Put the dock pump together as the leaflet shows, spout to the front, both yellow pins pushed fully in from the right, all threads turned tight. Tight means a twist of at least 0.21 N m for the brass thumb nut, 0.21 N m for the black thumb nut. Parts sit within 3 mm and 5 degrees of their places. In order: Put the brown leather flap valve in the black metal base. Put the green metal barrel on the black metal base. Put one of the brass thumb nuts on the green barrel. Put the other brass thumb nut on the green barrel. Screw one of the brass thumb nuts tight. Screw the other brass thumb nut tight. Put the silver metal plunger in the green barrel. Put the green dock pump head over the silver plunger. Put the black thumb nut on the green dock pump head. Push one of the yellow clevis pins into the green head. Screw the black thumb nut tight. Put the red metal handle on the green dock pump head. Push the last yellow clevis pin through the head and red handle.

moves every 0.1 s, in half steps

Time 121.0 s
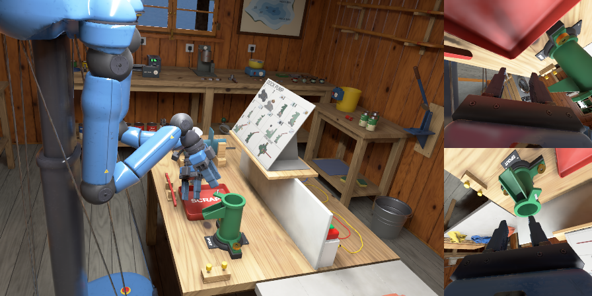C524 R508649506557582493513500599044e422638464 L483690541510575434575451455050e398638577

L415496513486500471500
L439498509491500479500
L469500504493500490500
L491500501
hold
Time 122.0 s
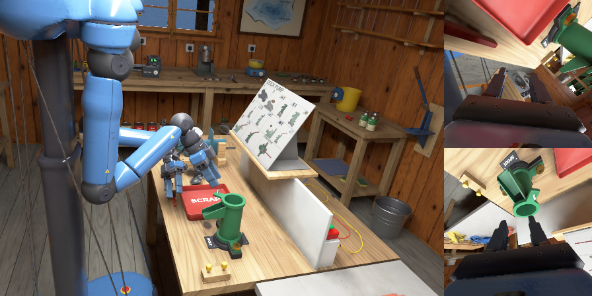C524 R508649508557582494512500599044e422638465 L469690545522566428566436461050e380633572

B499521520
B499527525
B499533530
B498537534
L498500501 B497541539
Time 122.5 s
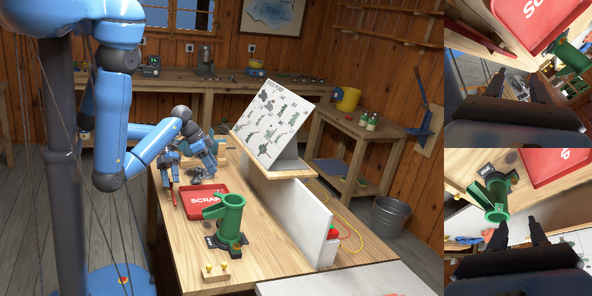C524 R505649535557582499502500600044e424638483 L462690568529566431570436468050e371633585

B497545543
B497549546
B497552548
B496554550
B496555552
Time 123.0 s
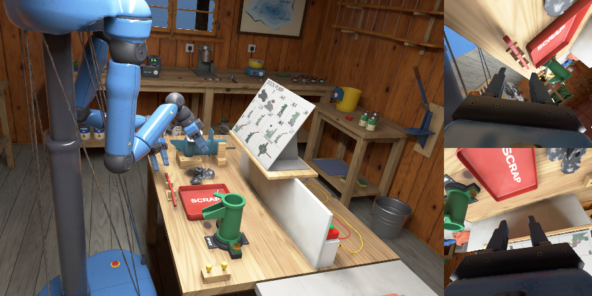C524 R493649580557582509484500599044e423638514 L445690605541566437574436481050e352633605

B496555553
B496556553
B496556552
B496554551
B496552550
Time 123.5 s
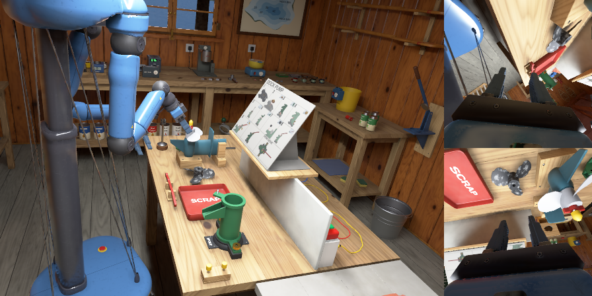C524 R470649627554582521464500593044e415638548 L418690641553566447576436496050e327633623

B497550547
B497546544
B497542540
B498539537
B499534532
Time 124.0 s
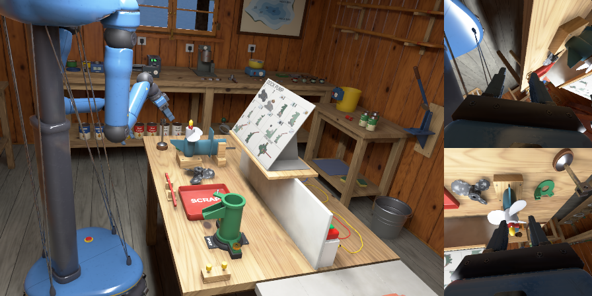C524 R445649661550582529449500586044e403638574 L391690667561566456576436509050e304633633

B499529527
B499524522
B499518517
B499511511
B500505505
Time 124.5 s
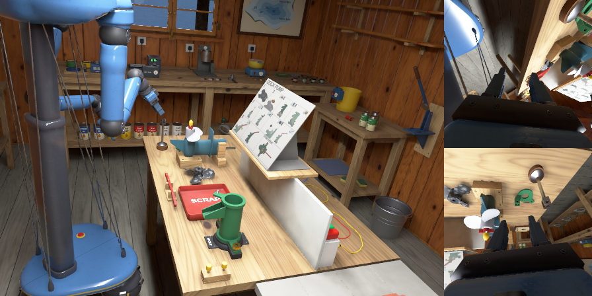C524 R431649676547582533443500582044e396638586 L377690677564566461575436515050e293633637

hold
hold
hold
hold
hold
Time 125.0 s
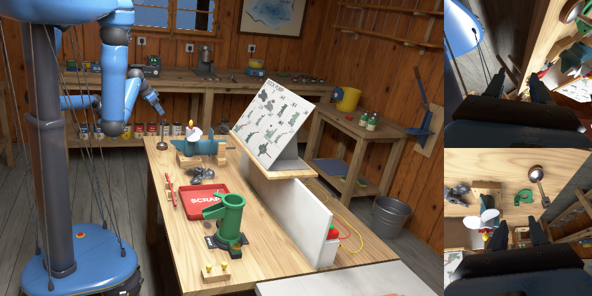C524 R431649676547582533443500582044e396638586 L377690677564566461575436515050e293633637

hold
hold
hold
R497512531
R490526564
